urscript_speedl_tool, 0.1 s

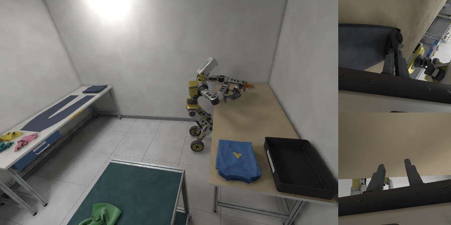R 546 982 1662, 0 100 0, -9 0 -100, 42. L 738 1073 1942, -71 62 -35, -56 -79 -27, 5. Base. Camera 1913, -7 54 84, 99 13 0

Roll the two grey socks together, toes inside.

speedl(in_tool([0.000, 0.000, 0.000, 0.00, 0.00, 0.00]), a=5) # right
rq_move(157) # right
speedl(in_tool([0.005, -0.036, 0.006, 0.00, 0.00, 0.00]), a=5) # left
rq_move(244) # left
set_base([0.000, 0.000, 0.00])
